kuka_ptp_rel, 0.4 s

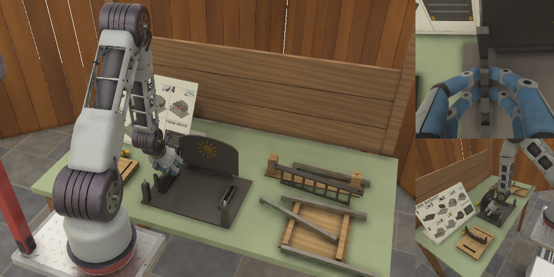R joints -8 44 137 8 -31 91, 695 51 62, 50 0 -87, -2 -100 -1, 6, tips 18 -11 146, 18 11 146, -18 11 147, -18 -11 147. Torso joints 519. Base. Camera -338 -549 1057, 74 32 -59, 38 -93 -4

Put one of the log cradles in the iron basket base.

PTP_REL {A1 -0.04, A2 -0.20, A3 0.08, A4 0.07, A5 0.12, A6 -0.03}
GRIP(8.1)
SET_thumb({thumb_x -0.1, thumb_y -9.4, thumb_z 1.7})
SET_index({index_x 0.0, index_y 12.0, index_z 3.5})
SET_middle({middle_x 0.0, middle_y 12.4, middle_z 4.2})
SET_ring({ring_x 0.0, ring_y -12.3, ring_z 4.2})
